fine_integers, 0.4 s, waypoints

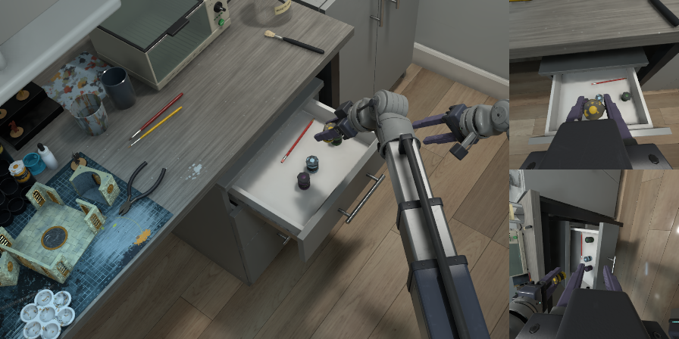R 717 55 230, 50 50 -70, -49 -50 -71, 36. L 777 266 218, 47 47 -75, 71 -71 0, 36. Camera -120 398 1356, 58 3 -81, -11 -99 -12
71705,5501,22972,-22061,9079,-3842,3576,77722,26572,21816,-25061,-10351,-9408,3604

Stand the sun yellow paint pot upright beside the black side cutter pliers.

71735,5504,27723,-22075,9083,-3837,3576,77737,26558,26602,-25068,-10352,-9401,0
